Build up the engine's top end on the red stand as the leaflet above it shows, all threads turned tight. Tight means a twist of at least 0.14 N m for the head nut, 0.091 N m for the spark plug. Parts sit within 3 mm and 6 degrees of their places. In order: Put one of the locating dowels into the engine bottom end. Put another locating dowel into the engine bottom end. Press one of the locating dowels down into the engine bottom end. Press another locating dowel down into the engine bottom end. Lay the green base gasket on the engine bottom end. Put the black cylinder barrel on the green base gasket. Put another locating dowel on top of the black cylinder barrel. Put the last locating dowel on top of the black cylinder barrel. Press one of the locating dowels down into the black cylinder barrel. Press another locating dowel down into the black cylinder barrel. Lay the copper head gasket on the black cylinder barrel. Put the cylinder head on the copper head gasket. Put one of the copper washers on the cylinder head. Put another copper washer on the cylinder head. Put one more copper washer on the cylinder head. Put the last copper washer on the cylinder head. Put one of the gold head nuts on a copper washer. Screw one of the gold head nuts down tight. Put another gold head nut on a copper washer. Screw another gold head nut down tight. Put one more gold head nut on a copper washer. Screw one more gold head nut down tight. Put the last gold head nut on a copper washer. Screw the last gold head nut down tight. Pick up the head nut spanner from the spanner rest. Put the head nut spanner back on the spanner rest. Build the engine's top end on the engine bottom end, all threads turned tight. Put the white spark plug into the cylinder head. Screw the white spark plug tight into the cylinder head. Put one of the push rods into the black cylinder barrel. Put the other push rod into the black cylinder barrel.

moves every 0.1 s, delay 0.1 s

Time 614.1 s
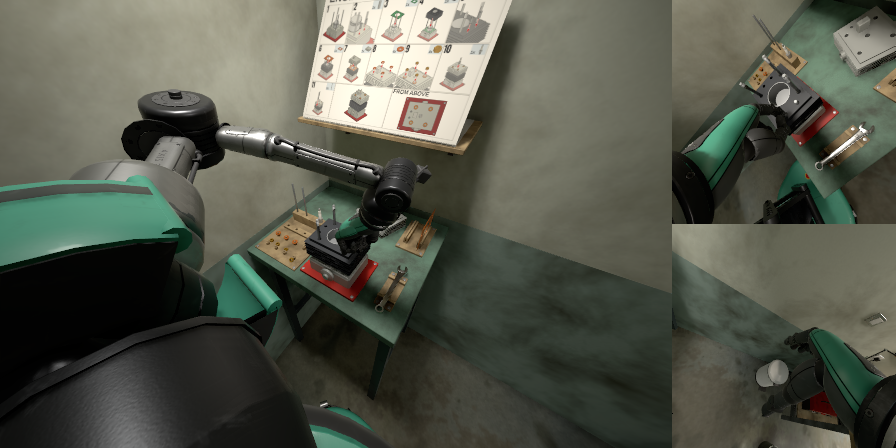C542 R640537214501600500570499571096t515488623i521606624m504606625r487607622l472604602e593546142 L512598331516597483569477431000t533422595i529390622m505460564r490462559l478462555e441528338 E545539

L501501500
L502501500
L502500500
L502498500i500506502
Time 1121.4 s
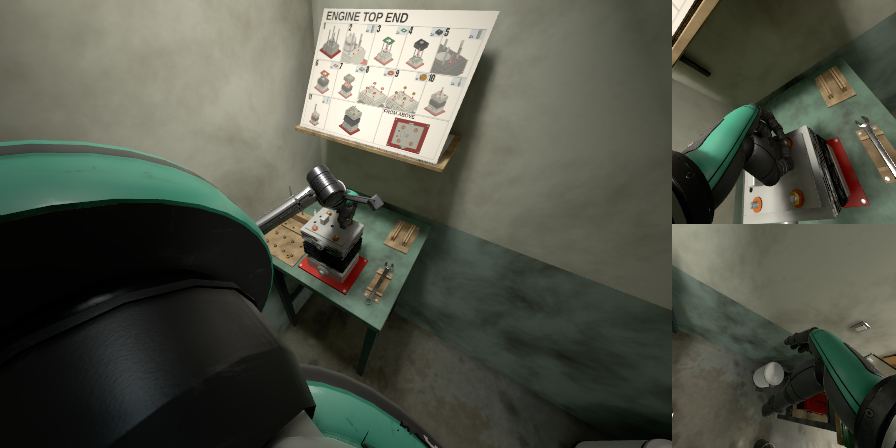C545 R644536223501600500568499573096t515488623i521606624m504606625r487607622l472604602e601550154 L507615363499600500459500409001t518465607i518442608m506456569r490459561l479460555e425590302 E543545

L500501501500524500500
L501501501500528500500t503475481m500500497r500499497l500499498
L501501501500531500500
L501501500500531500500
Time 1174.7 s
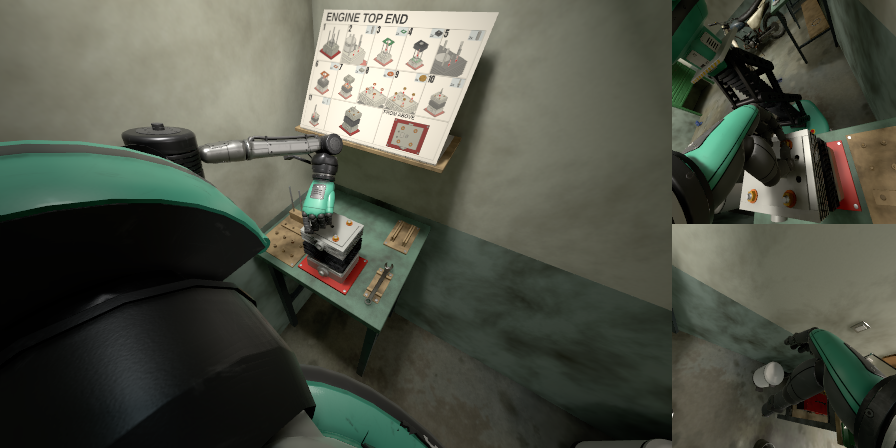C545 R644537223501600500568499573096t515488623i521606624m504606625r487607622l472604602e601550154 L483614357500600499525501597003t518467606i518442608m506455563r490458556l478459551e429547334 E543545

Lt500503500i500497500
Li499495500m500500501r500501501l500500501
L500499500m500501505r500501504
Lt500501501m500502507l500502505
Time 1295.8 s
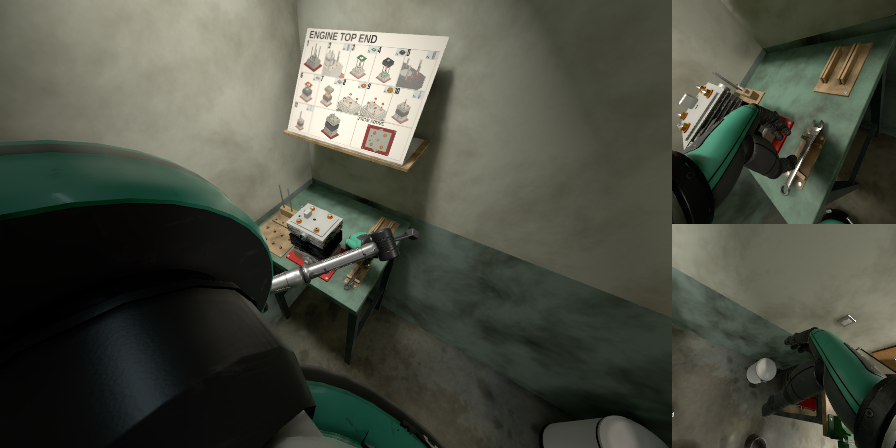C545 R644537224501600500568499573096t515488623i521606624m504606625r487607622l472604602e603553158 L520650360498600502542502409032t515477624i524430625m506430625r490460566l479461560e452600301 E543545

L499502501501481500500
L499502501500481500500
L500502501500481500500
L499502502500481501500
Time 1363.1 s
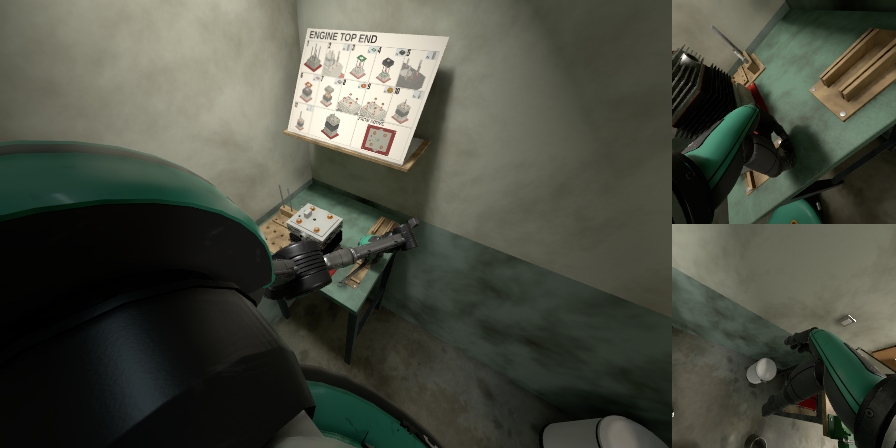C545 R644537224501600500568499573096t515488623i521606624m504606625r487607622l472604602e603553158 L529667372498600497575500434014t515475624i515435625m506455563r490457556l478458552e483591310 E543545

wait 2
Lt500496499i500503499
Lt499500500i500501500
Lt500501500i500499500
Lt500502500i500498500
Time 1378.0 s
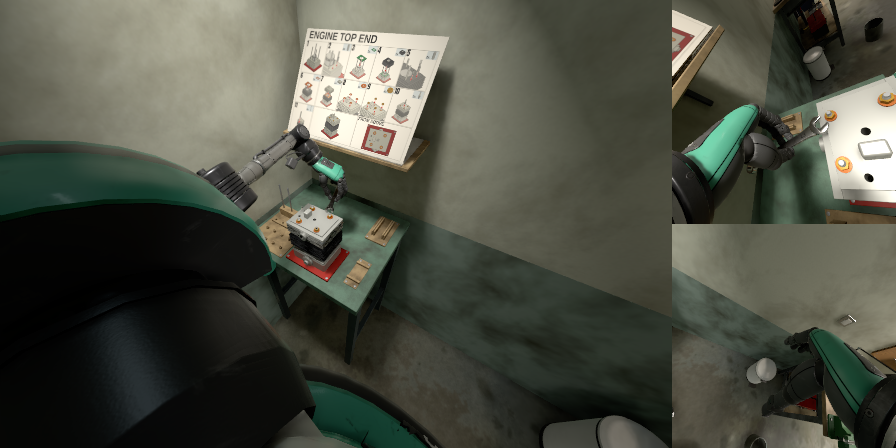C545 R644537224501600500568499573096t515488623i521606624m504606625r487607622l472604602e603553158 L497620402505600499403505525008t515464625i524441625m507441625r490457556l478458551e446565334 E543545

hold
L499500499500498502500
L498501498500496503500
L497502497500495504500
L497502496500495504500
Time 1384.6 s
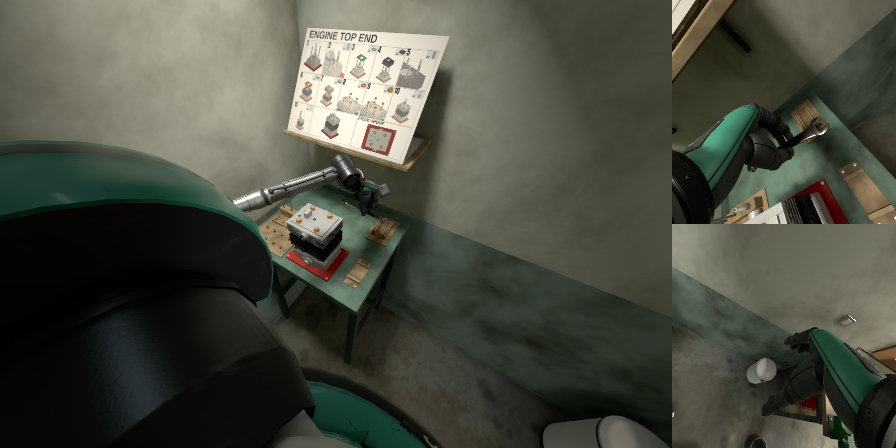C545 R644536224501600500568499573096t515488623i521606624m504606625r487607622l472604602e603553158 L524623386499600499442499418008t515464625i524441625m507441625r490457556l478458551e434573325 E543545

L508507492500480500500
L508506492500481500500
L505504495500488500500
hold
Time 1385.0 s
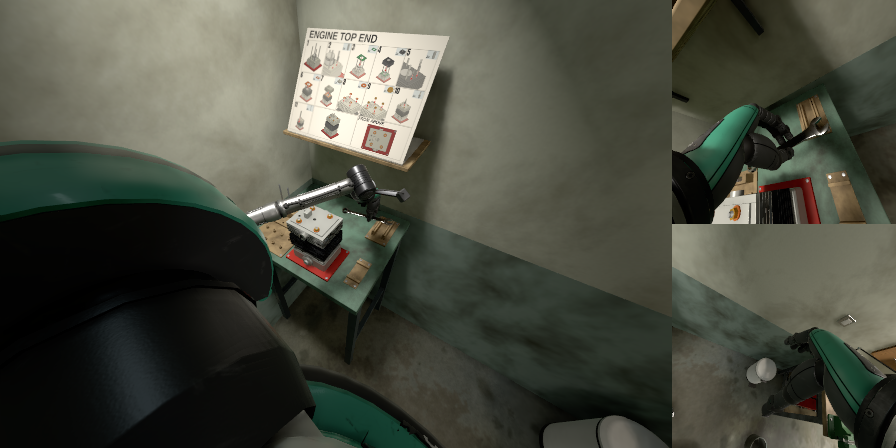C545 R644536224501600500568499573096t515488623i521606624m504606625r487607622l472604602e603553158 L527626383500600499467499406008t515464625i524441625m507441625r490457556l478458551e441579324 E543545

L500500500
hold
L500500499500498500500
L503503496500492500500
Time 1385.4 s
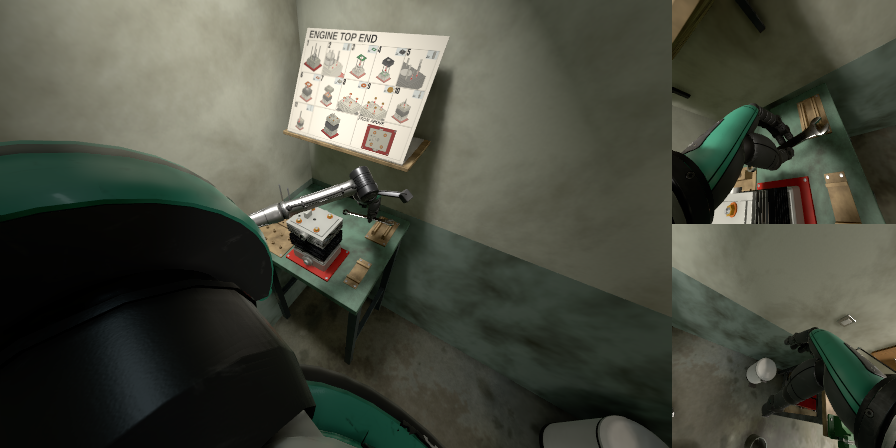C545 R644536224501600500568499573096t515488623i521606624m504606625r487607622l472604602e603553158 L527626383500600499468499405008t515464625i524441625m507441625r490457556l478458551e442580323 E543545

L506506493500485500500
L508507491500481501500
L508507491500479501500
L506508491500479500500
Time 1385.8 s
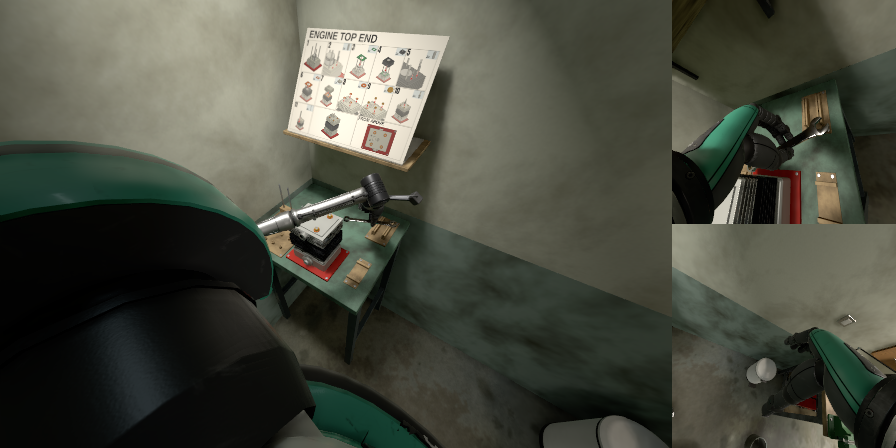C545 R644536224501600500568499573096t515488623i521606624m504606625r487607622l472604602e603553158 L529629380499600499489499401008t515464625i524441625m507441625r490457556l478458551e447584322 E543545

L502510490500480500500
L499512489500480500500e515507494
L497514489500480500500
L496514490500480501500
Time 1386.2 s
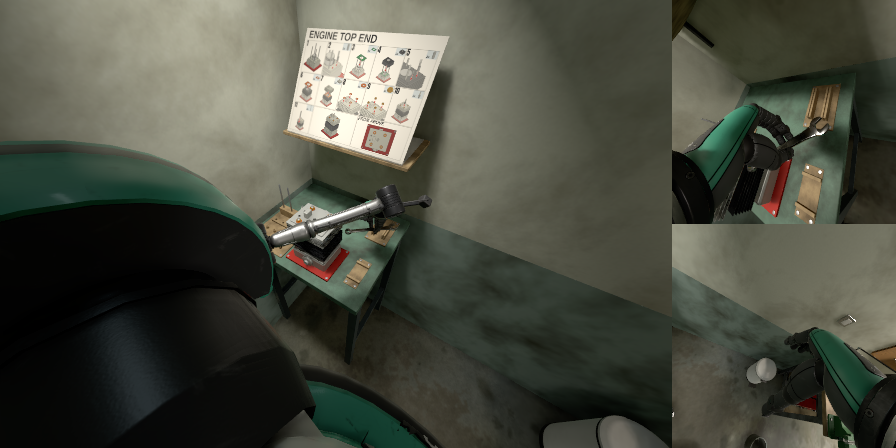C545 R644536224501600500568499573096t515488623i521606624m504606625r487607622l472604602e603553158 L530633376500600499518499402008t515464625i524441625m507441625r490457556l478458551e455588319 E543545

L495515489500480501500
L496514489500480500500
L495514488500480500500
L494515488500480500500
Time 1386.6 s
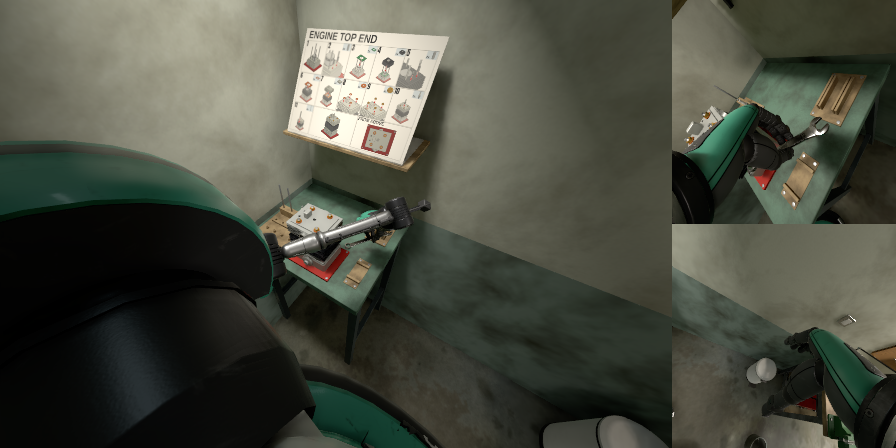C545 R644537224501600500568499573096t515488623i521606624m504606625r487607622l472604602e603553158 L528639371500600499545499411008t515464625i524441625m507440625r490457556l478458551e460591315 E543545

L492516487500480500500
L489519486500480500500
L487521485500480501500
L486522485500481501500
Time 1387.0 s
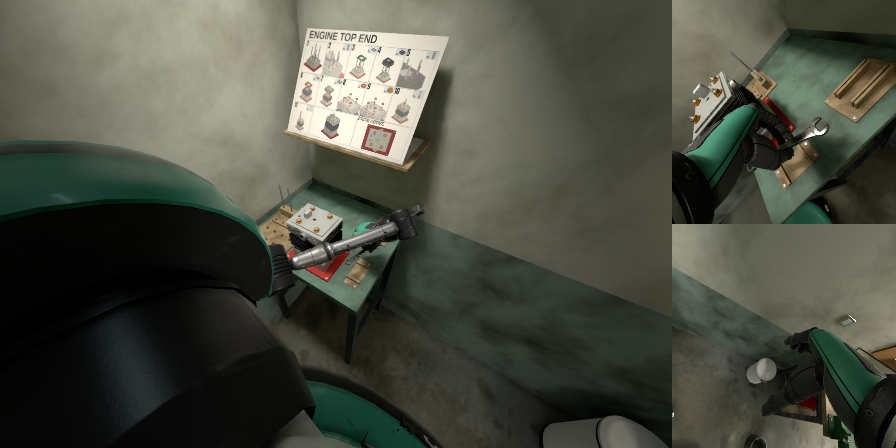C545 R644537224501600500568499573096t515488623i521606624m504606625r487607622l472604602e603553158 L525647366500600500569500427008t515464625i524441625m507440625r490457556l478458551e465595311 E543545

L487523486500483500500
L490523490500488500500
L495524494499493500500
L498518498e503500499
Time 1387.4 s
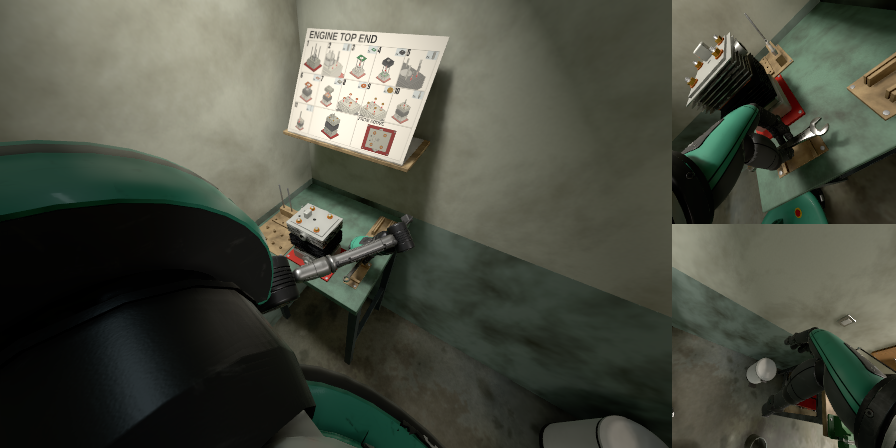C545 R644537224501600500568499573096t515488623i521606624m504606625r487607622l472604602e603553158 L520656361500600500582500443008t515464625i524441625m507440625r490457556l478458551e467598306 E543545

L499512499500499500500
L500505501t505472487m498513494
L500502500
hold
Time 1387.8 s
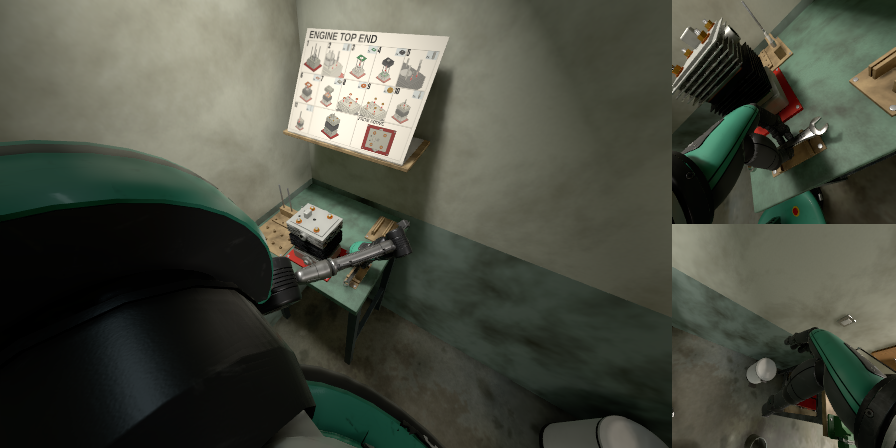C545 R644537224501600500568499573096t515488623i521606624m504606625r487607622l472604602e603553158 L520661361500600499584500445008t515464624i524441625m506441625r490457556l478458551e468598305 E543545

Lm500512495
hold
hold
hold
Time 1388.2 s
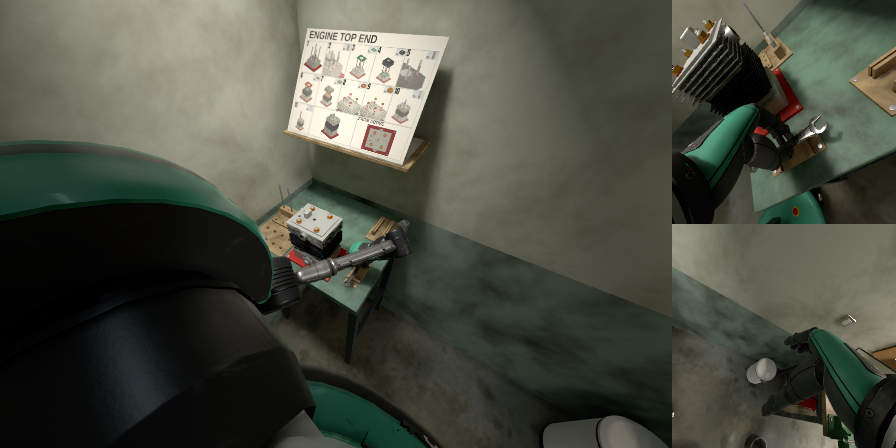C545 R644537224501600500568499573096t515488623i521606624m504606625r487607622l472604602e603553158 L520661361500600499583500445008t515463624i524440625m506440625r490457556l478458551e468598305 E543545

L500501500
L500503500499500501500
L501506500499499502500
L501508500499499503500
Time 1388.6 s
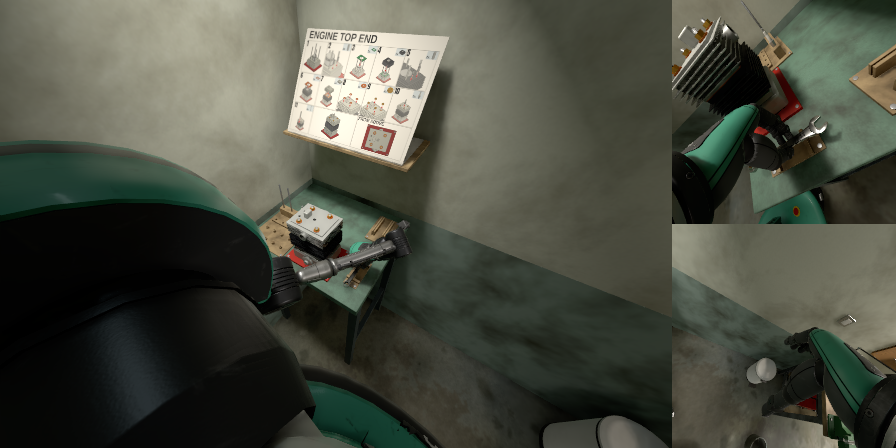C545 R644537224501600500568499573096t515488623i521606624m504606625r487607622l472604602e603553158 L520662361499600499584500445008t515463624i524440625m506440625r490457556l478458551e469598305 E543545

L501509500499500503500
L501508500499500503500
L500506500t503473488m499513493
L500504500
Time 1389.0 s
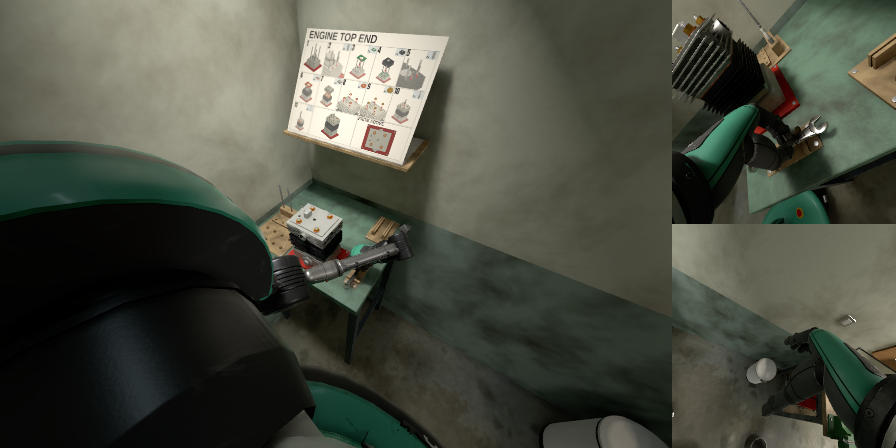C545 R644537224501600500568499573096t515488623i521606624m504606625r487607622l472604602e603553158 L520666361495600497584503446008t515463624i524440625m506440625r490457556l478458551e473597305 E543545

L500502500
L500501500
L500501500
hold
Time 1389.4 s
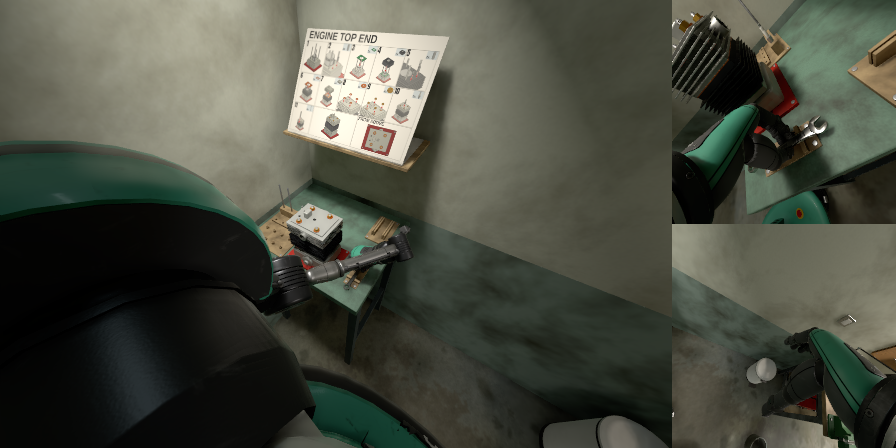C545 R644537224501600500568499573096t515488623i521606624m504606625r487607622l472604602e603553158 L520667361494600497584503446008t515463624i524441625m506440625r490457556l478458551e474597305 E543545

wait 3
Lt502486495i499507497m499507497
Lt501500500i500501500m500501500
Lt500501500i500499500m500499500
Lt500501500i500498500m500498500
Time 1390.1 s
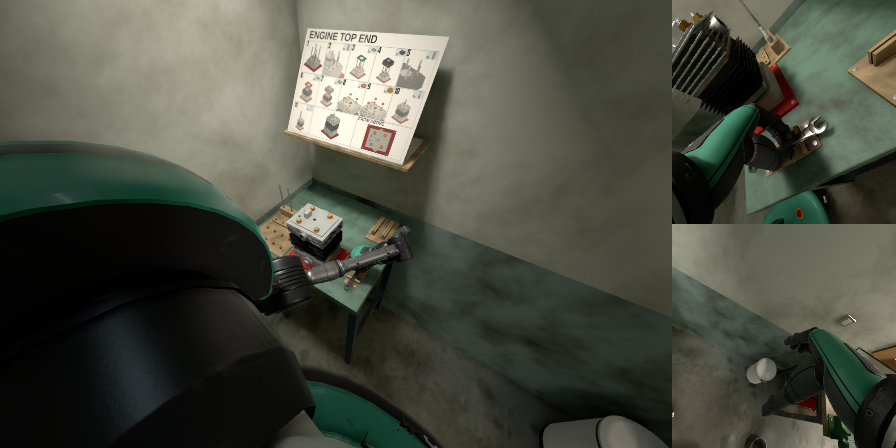C545 R644537224501600500568499573096t515488623i521606624m504606625r487607622l472604602e603553158 L520667361494600497584503446010t515465625i525440626m506440625r490457556l478458551e474597305 E543545

Lt500501500i500498500m500498500
Lt500502500i500497500m500497500
Lt500510500i499492500m500492500r500502504l500501503
Lt500511500i499492500m500492500r500501503
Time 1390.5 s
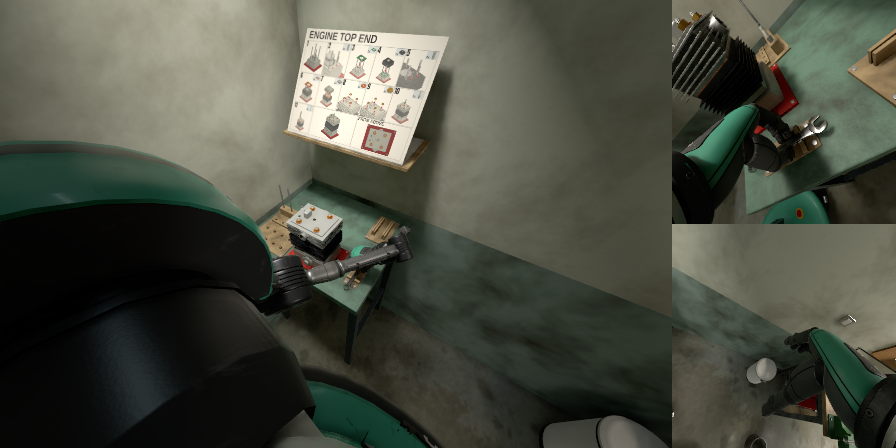C545 R644537224501600500568499573096t515488623i521606624m504606625r487607622l472604602e603553158 L520667361494600497584503446016t515467625i525436625m506436625r490457556l478458551e474597305 E543545

Lt500508500m500495500r500502506l501502506
Lr500501505
Lr500500504l500500503
Lr500500502l500500502
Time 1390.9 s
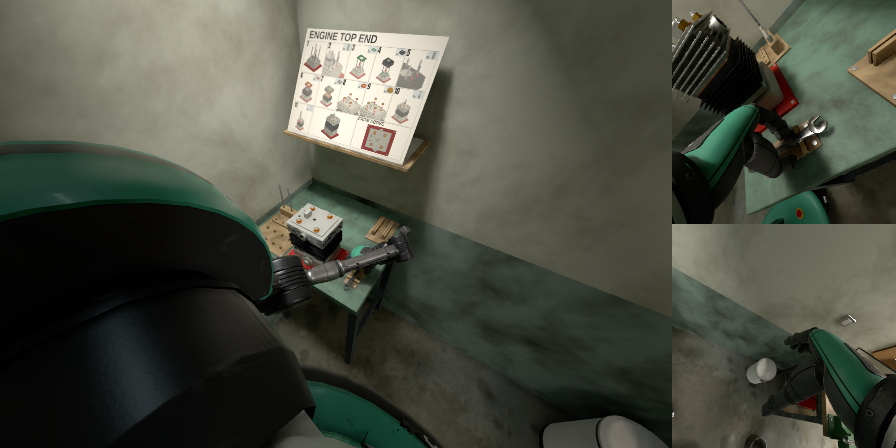C545 R644537224501600500568499573096t515488623i521606624m504606625r487607622l472604602e603553158 L520667361494600497584503446032t515477625i524429626m506430625r490459563l479461557e474597305 E543545

L500498500r500500502l500500502
L500496500
L500492500
L499486500r500501501
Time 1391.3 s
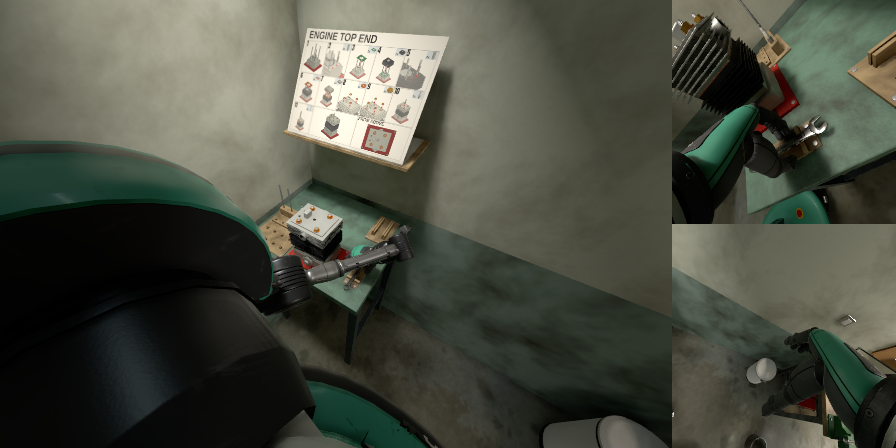C545 R644537224501600500568499573096t515488623i521606624m504606625r487607622l472604602e603553158 L520666361495600497584503446032t515477625i524429626m506430625r490459565l478461559e474597305 E543545

L499480500
L499475500
L500475500
L500481500
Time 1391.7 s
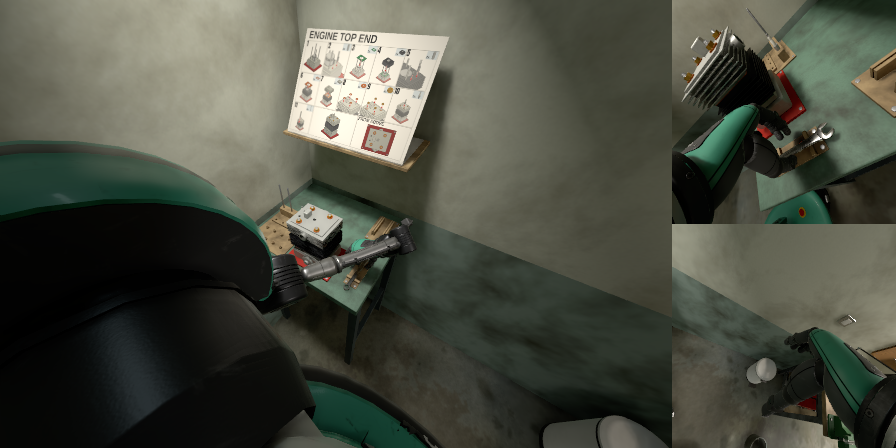C545 R644537224501600500568499573096t515488623i521606624m504606625r487607622l472604602e603553158 L520657361495600497584503446032t515477625i524429626m506430625r490460566l478461559e471597306 E543545

L500489500
L500495500
hold
hold
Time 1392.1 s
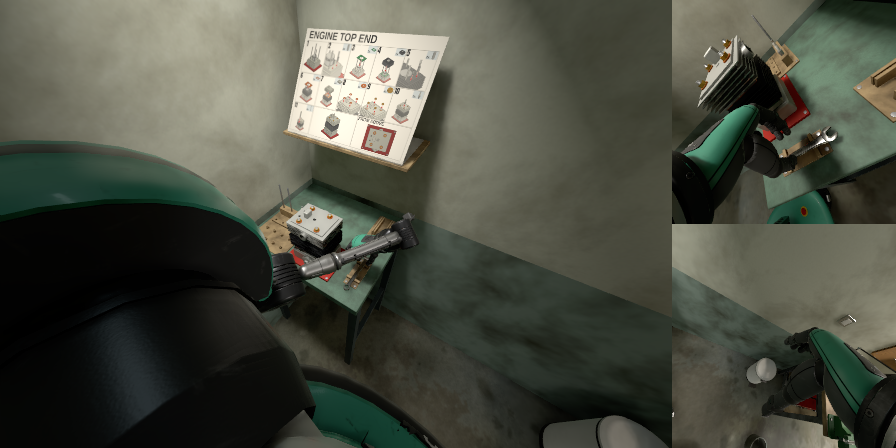C545 R644537224501600500568499573096t515488623i521606624m504606625r487607622l472604602e603553158 L520653361495600497584503446032t515477625i524429626m506430625r490460566l478461559e470597307 E543545

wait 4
Lt500501500i500499500m500501500
Lt500508501i499490502m499509494
Lt500520501i496477501m499519479
Lt500529499i495471498m500524461
Lt500526497i494477496m500515461
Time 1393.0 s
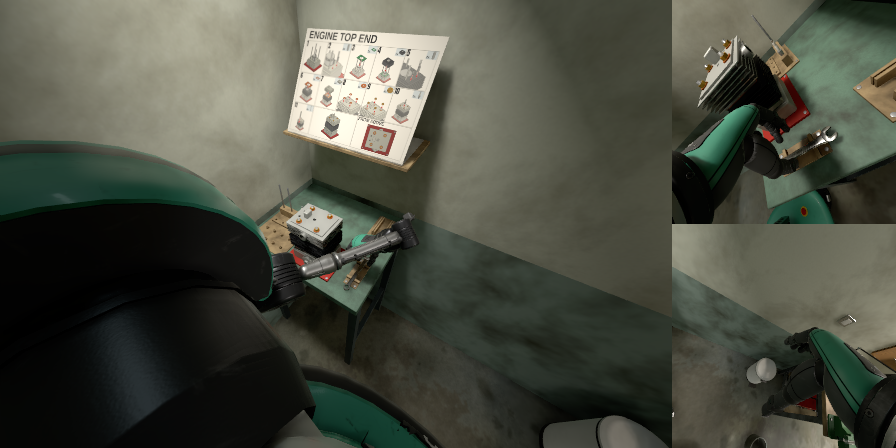C545 R644537224501600500568499573096t515488623i521606624m504606625r487607622l472604602e603553158 L520653361494600497584503446042t515486626i522417627m506441616r490460566l478461559e470597307 E543545

Li495488497m501504477
Lm501502492
Lm500501495
hold
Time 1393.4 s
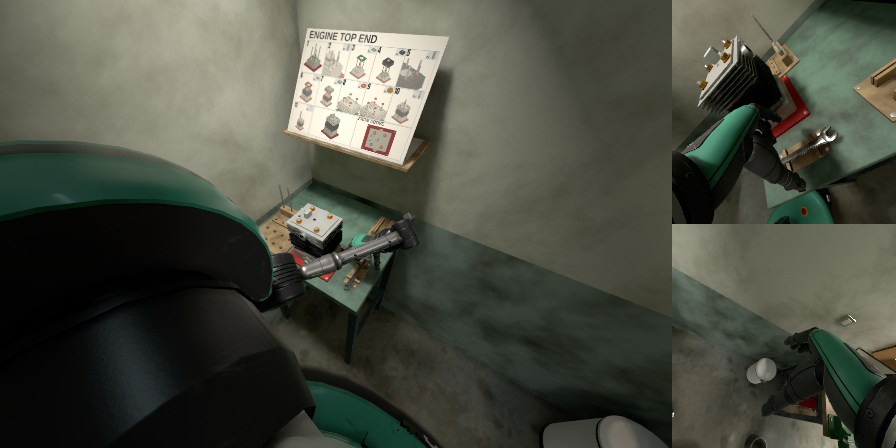C545 R644537224501600500568499573096t515488623i521606624m504606625r487607622l472604602e603553158 L520653361494600497584503446071t515511623i516394624m506456578r490460566l478461559e470597307 E543545

hold
hold
L502502508503500500500t500494502i499506502
L506504518505499499500t500488502i499513502
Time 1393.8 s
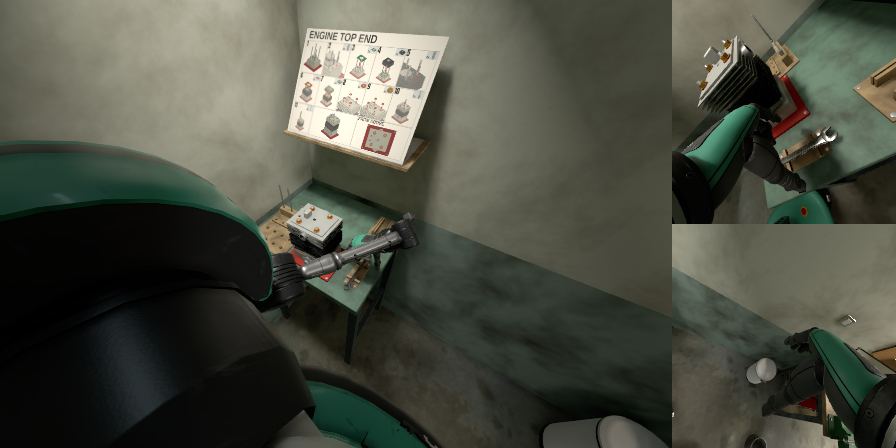C545 R644537224501600500568499573096t515488623i521606624m504606625r487607622l472604602e603553158 L520653361494600497584503446071t515512623i515395624m506457574r490460566l478461559e470597307 E543545

L510504529508500499500t500485500i500516499
L513502536509501499500t500489497i500511496
L512496541509503500500t500492493i500509489
L508491543506504501500t501490486i501510484
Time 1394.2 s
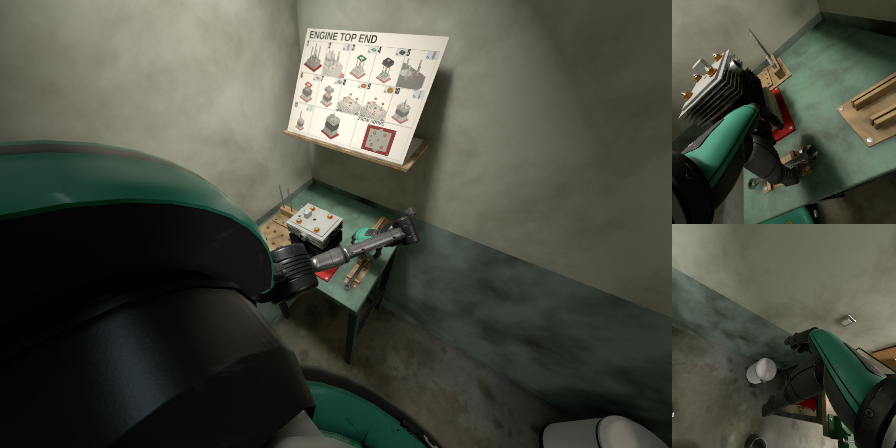C545 R644537224501600500568499573096t515488623i521606624m504606625r487607622l472604602e603553158 L524655374495600508584508446045t515495623i515413622m506457574r490460566l478461559e476594309 E543545

L500492544502504501500t501490485i502510487
L491496543498504501500t501489490i502510494
L480500542496503501500t501488495i501510499
L471501540495501501500i500505500
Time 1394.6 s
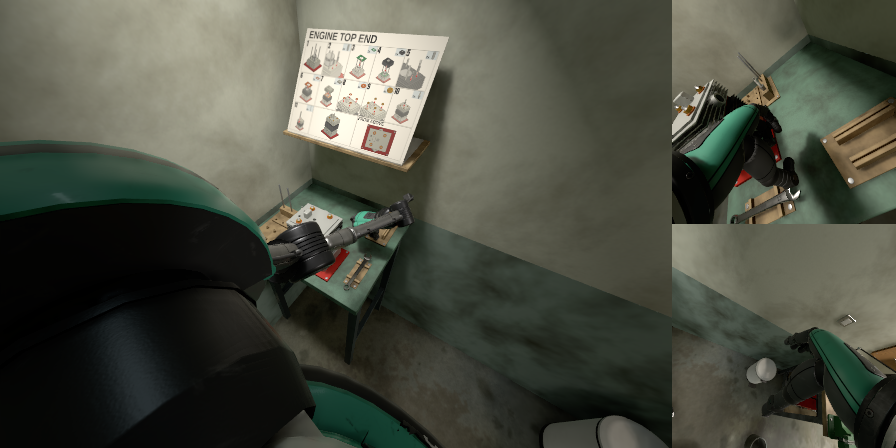C545 R644537224501600500568499573096t515488623i521606624m504606625r487607622l472604602e603553158 L523653391494599510580511441025t516482607i517427608m506457574r490460566l478461559e484585316 E543545

L462499535496500500500t500498499i500504500
L456495530497499499500t500501500
L451492525498499499500t500501500
L449490523498499499500t500497500e463500512
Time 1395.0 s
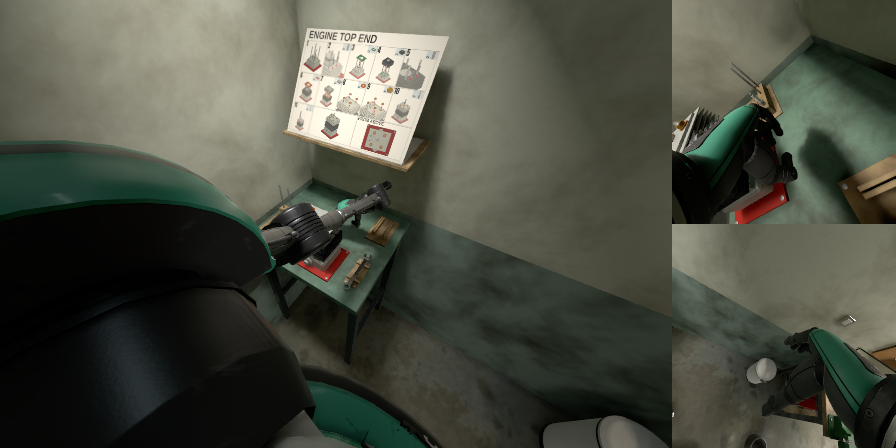C545 R644537224501600500568499573096t515488623i521606624m504606625r487607622l472604602e603553158 L507652405494600504581507441017t517477606i517432608m506457574r490460566l478461559e482580323 E543545

L449490521498499498500t500499500i500502499
L450489519498498498500t501498499i501504498m500500499r500500499l501500499
L450488517499498498500t501500500i500501500m501500500r500499500l501500500
L450488516499498498500t500498500i500502500m500500499r500500499
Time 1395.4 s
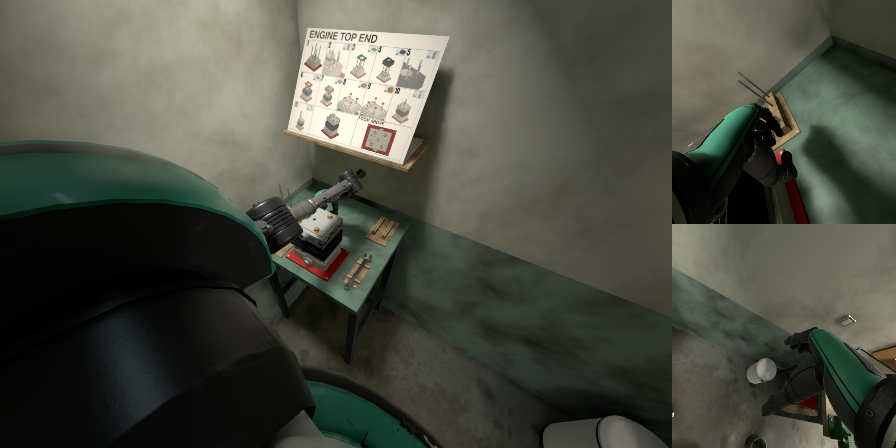C545 R644536224501600500568499573096t515488623i521606624m504606625r487607622l472604602e603553158 L487647413496600501582503443013t517474606i518435607m506457574r490460566l479461559e468579327 E543545

L451490515i500499501m500500501r500500501
L455492514499499498500
L466501510
L479511506500499499500
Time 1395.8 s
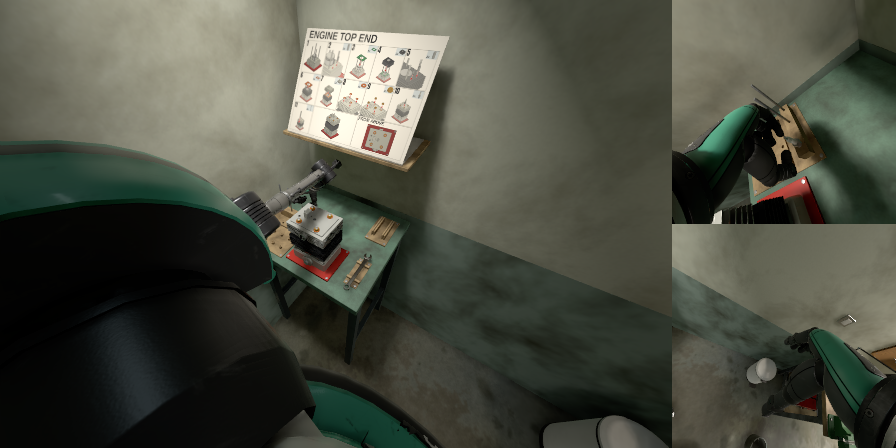C545 R644536224501600500568499573096t515488623i521606624m504606625r487607622l472604602e603553158 L468644419499600499583500444012t517473606i518434608m506457574r490460566l479461559e456577328 E543545

L492520502
L499523501
L501520500
L501514500
